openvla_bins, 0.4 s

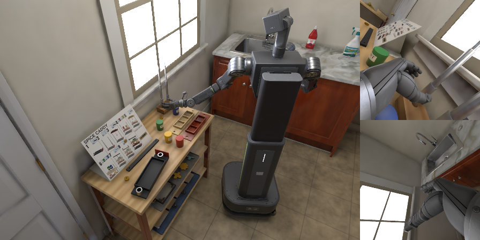R 610 -569 1759, -90 -32 29, 37 -24 90, 81, tips 13 -10 103, 18 89 104, 3 90 105, -11 90 102, -24 88 86. L -113 -146 1877, -76 -30 58, 64 -49 58, 55, tips 12 -5 105, 18 -73 106, 3 -73 105, -10 -74 102, -23 -76 91. Base. Camera 1217, -4 -76 -64

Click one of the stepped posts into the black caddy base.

128 128 128 128 128 128 255 128 128 128 128 128 128 128 128 128 128 128 128 128 128 128 119 124 135 126 129 127 176 128 128 128 128 128 128 128 128 128 128 128 128 128 128 128 128 128 128
